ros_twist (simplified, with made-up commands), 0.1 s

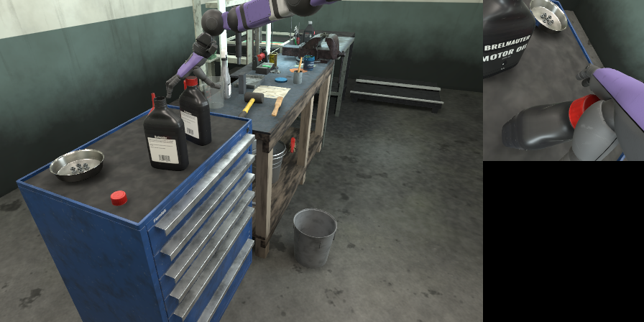R 670 -141 1129, -14 -9 -99, 84 52 -17, 93, tips 15 -37 105, 21 131 99, 4 132 103, -13 132 100, -32 124 76. Base. Camera 100 705 1482, 37 -77 -52, -91 -42 -2

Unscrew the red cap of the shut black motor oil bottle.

twist: {linear: {x: 0.000, y: 0.000, z: 0.000}, angular: {x: -0.01, y: -0.01, z: -0.76}}
gripper: {position: 0.093}
thumb: {thumb_x: 0.000, thumb_y: 0.000, thumb_z: 0.000}
index: {index_x: 0.000, index_y: 0.000, index_z: 0.000}
middle: {middle_x: 0.000, middle_y: 0.000, middle_z: 0.000}
ring: {ring_x: 0.000, ring_y: 0.000, ring_z: 0.000}
little: {little_x: 0.000, little_y: 0.000, little_z: 0.000}
cmd_vel: {linear: {x: 0.000, y: 0.000}, angular: {z: 0.00}}
